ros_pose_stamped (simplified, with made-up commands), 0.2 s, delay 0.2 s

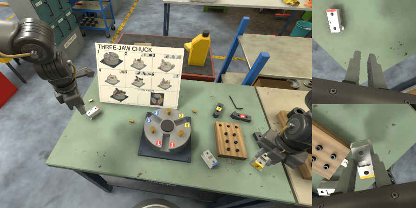R 309 -389 100, 0 0 -100, -75 -66 0, 28. L 479 284 172, 0 0 -100, -85 -52 0, 14. Base. Camera 124 -2 650, 62 0 -78, -1 -100 0
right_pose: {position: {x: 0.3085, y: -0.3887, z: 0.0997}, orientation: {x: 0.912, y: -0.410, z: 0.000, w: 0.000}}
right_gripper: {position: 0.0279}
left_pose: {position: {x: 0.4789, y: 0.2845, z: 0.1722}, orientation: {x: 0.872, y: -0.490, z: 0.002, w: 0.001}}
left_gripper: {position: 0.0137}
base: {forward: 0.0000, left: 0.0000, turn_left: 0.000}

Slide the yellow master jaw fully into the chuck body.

right_pose: {position: {x: 0.3576, y: -0.3372, z: 0.1088}, orientation: {x: 0.997, y: -0.082, z: 0.000, w: 0.000}}
right_gripper: {position: 0.0000}
left_pose: {position: {x: 0.4799, y: 0.2855, z: 0.1710}, orientation: {x: 0.872, y: -0.490, z: 0.002, w: 0.001}}
base: {forward: -0.0001, left: 0.0000, turn_left: 0.000}
